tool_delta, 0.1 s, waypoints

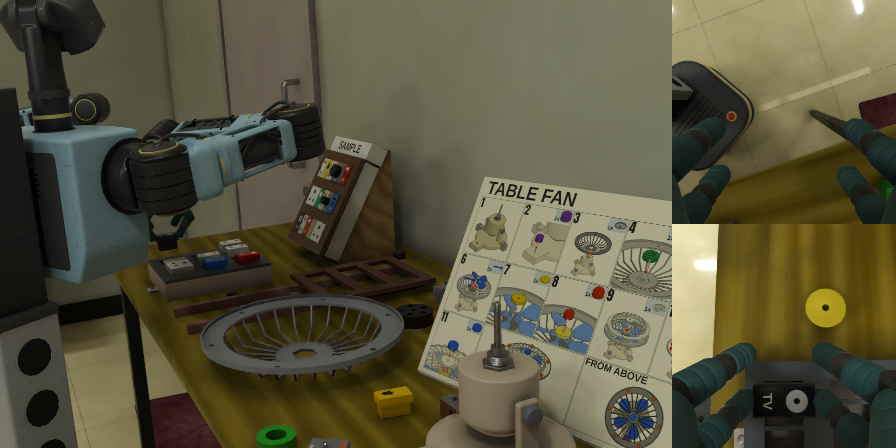R -386 372 1619, -19 88 43, 92 0 40, 36, tips 19 -26 131, 19 26 131, -19 28 131, -19 -28 131. L -586 332 1682, -26 97 -2, -7 0 100, 77, tips 19 47 131, 19 -46 131, -19 -47 131, -19 47 131. Base. Camera 481, -1 23 97, 100 6 0

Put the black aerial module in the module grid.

R499501500500500500501t500500500i500500501m500482495r500519495 L500500500500500500499t500500500i500500500m500500500r500499499 B500500500
